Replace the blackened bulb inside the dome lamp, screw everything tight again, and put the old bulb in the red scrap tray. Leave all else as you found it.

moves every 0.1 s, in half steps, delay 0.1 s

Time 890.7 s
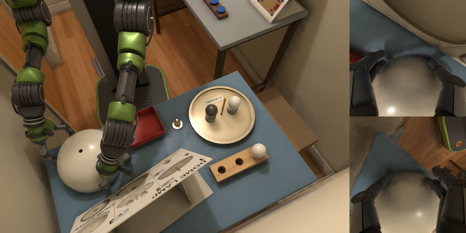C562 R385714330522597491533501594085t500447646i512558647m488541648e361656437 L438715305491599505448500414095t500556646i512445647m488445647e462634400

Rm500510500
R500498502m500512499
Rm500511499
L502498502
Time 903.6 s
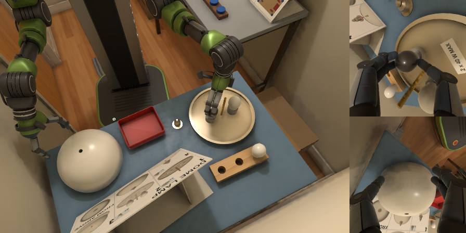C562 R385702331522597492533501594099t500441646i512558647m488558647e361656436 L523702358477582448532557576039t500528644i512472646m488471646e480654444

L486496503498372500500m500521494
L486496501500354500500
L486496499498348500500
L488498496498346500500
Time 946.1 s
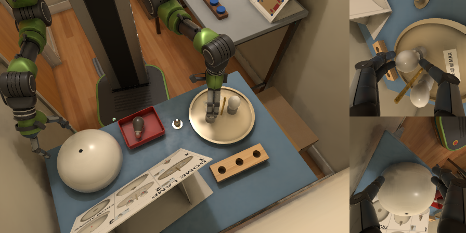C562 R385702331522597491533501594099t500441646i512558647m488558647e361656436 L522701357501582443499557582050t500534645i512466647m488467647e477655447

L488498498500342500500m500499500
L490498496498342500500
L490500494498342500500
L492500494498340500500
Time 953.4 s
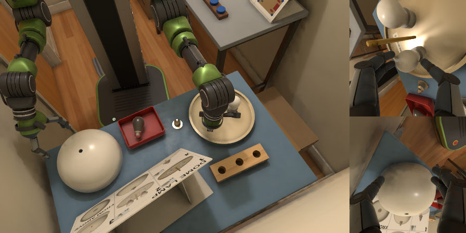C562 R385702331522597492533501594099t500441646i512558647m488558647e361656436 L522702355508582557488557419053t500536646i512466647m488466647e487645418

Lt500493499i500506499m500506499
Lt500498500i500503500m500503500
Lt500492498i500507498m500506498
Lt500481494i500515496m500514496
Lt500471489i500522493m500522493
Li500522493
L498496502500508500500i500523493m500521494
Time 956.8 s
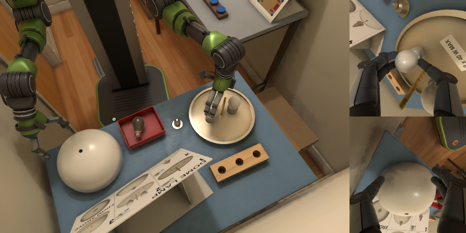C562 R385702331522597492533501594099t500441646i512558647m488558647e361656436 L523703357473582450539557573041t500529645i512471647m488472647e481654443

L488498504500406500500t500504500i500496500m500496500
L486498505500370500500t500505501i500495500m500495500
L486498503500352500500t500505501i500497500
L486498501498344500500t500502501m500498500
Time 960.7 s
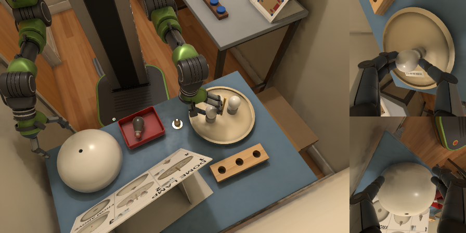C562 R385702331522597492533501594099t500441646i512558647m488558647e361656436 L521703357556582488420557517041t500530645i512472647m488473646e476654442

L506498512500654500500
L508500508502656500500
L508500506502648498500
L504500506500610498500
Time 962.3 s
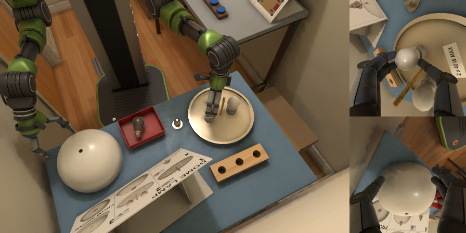C562 R385702331522597492533501594099t500441646i512558647m488558647e361656436 L523703358482582446525557578038t500528644i512470647m488475646e479654445

L498498502
Li500519494m500505498
hold
hold
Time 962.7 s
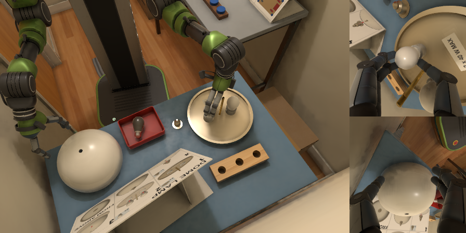C562 R385702331522597492533501594099t500441646i512558647m488558647e361656436 L523703358473582450538557573036t500527644i512470647m488477645e481654443

Lt500491498i500514496m500504499
Lt500497500i500505499m500501500
Lt500501500i500499500m500499500
Lt500502500i500498500m500498500
Lt500503500i500497500m500497500
Lt500504500i500496500m500496500
L498500502500500500500t500507501i500496500m500490501
Li500498499
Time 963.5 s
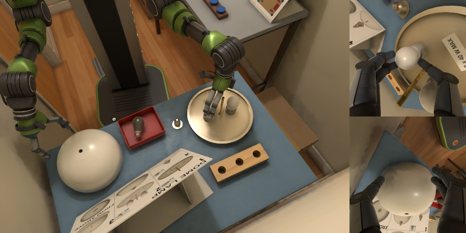C562 R385702331522597491533501594099t500441646i512558647m488558647e361656436 L523703358473582449539557572043t500530644i512466648m488474645e481654444

hold
L500498500
R500496502 L500494502
R500480502 L504482510m500499500
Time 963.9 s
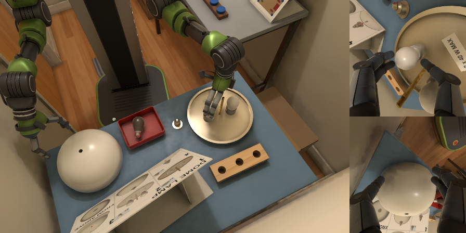C562 R385702331522597492533501594099t500441646i512558647m488558647e361656436 L523703358473582450539557572054t500536645i512464647m488466646e481654444

R500464502 L509466522
R498464502 L517444535496498504500
R498476502 L520426545488490508500
L493426534473462519500
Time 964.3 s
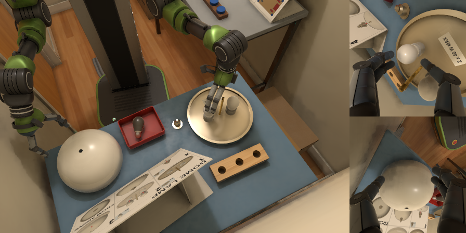C562 R385697331522597491533501594099t500441646i512558647m488558647e361656436 L524697361473581449538558572054t500536645i512464647m488465646e481654444

L458436514459430525500
L421454485461404521500
L399466464471390515500
L386480448488386508500
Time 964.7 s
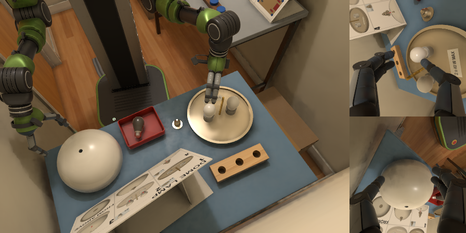C562 R385697331522597491533501594099t500441646i512558647m488558647e361656436 L518688361489568427505574567055t500536645i512464647m488465646e474656455

L384492438502388506500
L383500430512388508500
L379508422520386511500
L375514414527384517500
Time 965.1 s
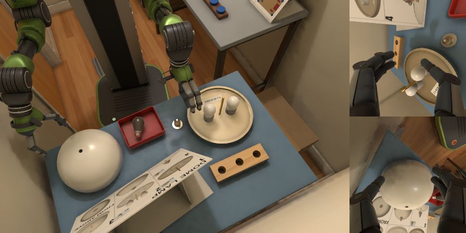C562 R385697331522597491533501594099t500441646i512558647m488558647e361656436 L501687351531569434462572558055t500536645i512464647m488465646e469656460

L367516409529380525500
L364518405529376533500
L362518401528374543500
L366520401522374549500
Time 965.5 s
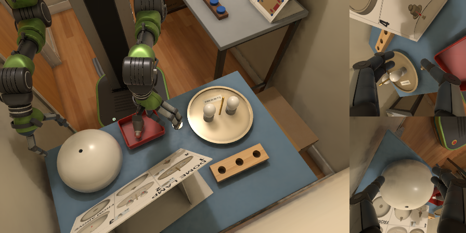C562 R385697330522597492533501594099t500441646i512558647m488558647e362656436 L482690337552582475424558529055t500536645i512464647m488465646e469653435

L368518401514374556500
L372518403504374558500
L374516402494374560500
L377516406484376559500
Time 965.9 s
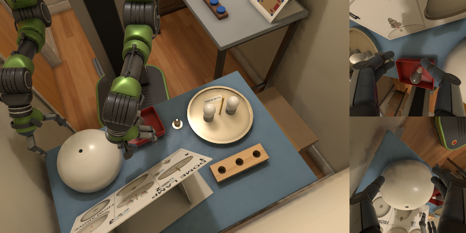C562 R384697330522597492533501594099t500441646i512558647m488558647e361656436 L460694321531594512410533472055t500536645i512464647m488465646e465641408

L385512412476384553500
L399508424474396543500
L432504446477428529500
L463502471485460517500
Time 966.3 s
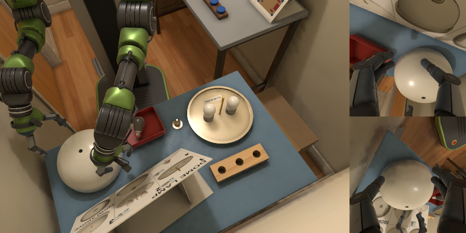C562 R384697331522597491533501594099t500441646i512558647m488558647e361656436 L441696308497599510438507421055t500536645i512464647m488465646e463636402

hold
L500500498496494504500
hold
hold
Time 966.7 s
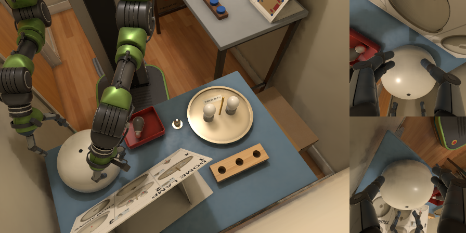C562 R384697331522597492533501594099t500441646i512558647m488558647e361656436 L438696305491599505448500415055t500536645i512464647m488465646e462637403

R500520500 L504520502t500505500i500496500m500495500
R500544500 L504542500t500513500i500488500m500487500
R500566500 L504566500t500521500i500480500m500479500
R500576500 L502576500t500518500i500481500m500481500
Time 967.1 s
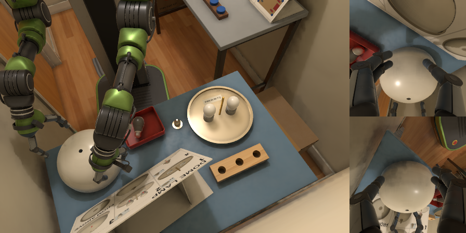C562 R384701330522597492533501594099t500441646i512558647m488558647e361656436 L438700305491599505448500415069t500544645i512458647m488458647e462637403

R502574502 L502574502
R502566502 L500564502t500505500
R506548500 L498548504
R508532498 L494532506
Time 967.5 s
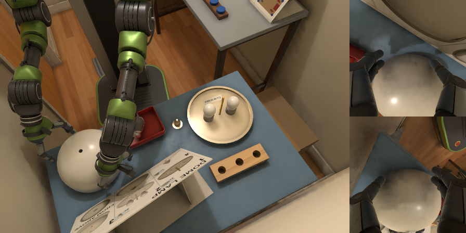C562 R385712330522597492533501594099t500441646i512558647m488558647e361656436 L439712305491599505448500415099t500559645i512442647m488442646e462635401

R512516496 L488516508
R516508495 L484508511
R518502493 L482502511
R518500493 L482498511
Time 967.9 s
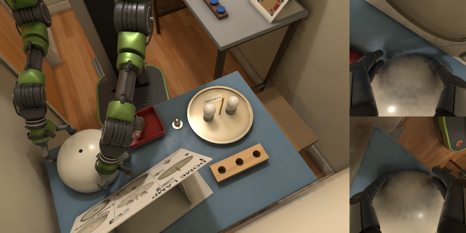C562 R387715329522597492533501594099t500441646i512558647m488558647e362656435 L437715306491599505448500415100t500559645i512442647m488442646e462634400

R516498495
L488498508
R512492498 L490494508t500499500
R510486498 L490488508
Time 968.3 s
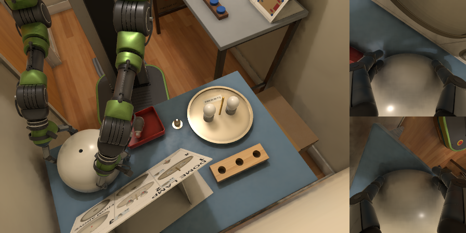C562 R387716329521597492534501594100t500441645i512558647m488559646e362656434 L436715306492600504449499414101t500560645i512442647m488441646e461635401

R510478498498498498500m500498500 L490480508m500502501
R508468498m500497500 L490470508m500503501
R508460498 L490464508m500504501
R508456498m500495501 L490460508t500499500m500505501
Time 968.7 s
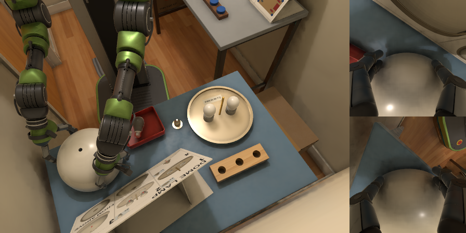C562 R388713329521597492534501594101t500440645i512558647m488561646e362656434 L436713306492600504449500414102t500560645i512442647m488439646e461636402

R508456498 L492460506m500506501
R508460498m500494501 L492462506
R508470498 L492472506t500498501m500507501
Rm500493501
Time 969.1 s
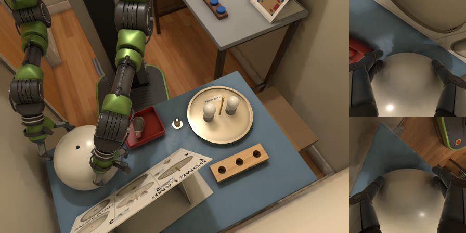C562 R388708329521597491534501594101t500440645i512558647m488561646e362656435 L436707306492600504449499414102t500560645i512442647m488439647e461637404

Lm500507501
Rm500492501 Lm500504500
Rt500502500 Lt500494501i500504501m500505501
Rm500492501 Lt500490501i500507501m500507501
R508488498 L490492506t500486501i500509501m500510502
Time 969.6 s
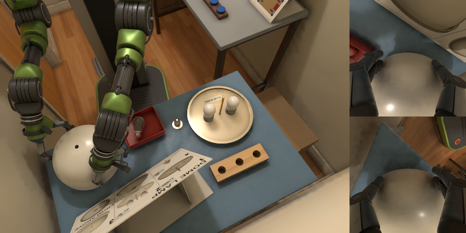C562 R388707329521597492534501594102t500440645i512558647m488560646e362656435 L436706306492600504449499414102t500560646i512442647m488440647e461637404

R508464498m500491501 L492468506t500488501m500511502
R510434498t500502500 L492440508t500490501m500511501
R516406497m500490501 L500414512t500494501i500499500m500509501
R524390501498498498500t500503500 L509398516502500500500t500497500i500497499m500508500
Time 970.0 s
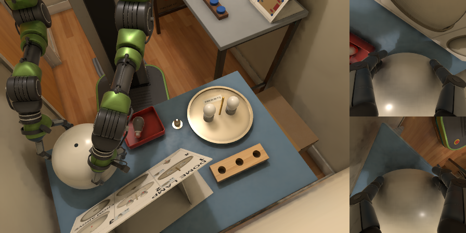C562 R388703329521597492533501594101t500440645i512558647m488560646e362656434 L436703306492600504449499414095t500556646i512450648m488438647e461638404

R538386505498496498500t500503501m500489501 L525394523502498502500t500498500i500496499m500506501
R552392508498494498500 L541396531502494502500t500499500i500496499
R571406515500490498500 L561410540502492502500i500497500m500505501
R587424519500488498500m500488502 L578428547502492502500t500499500i500497500m500504501
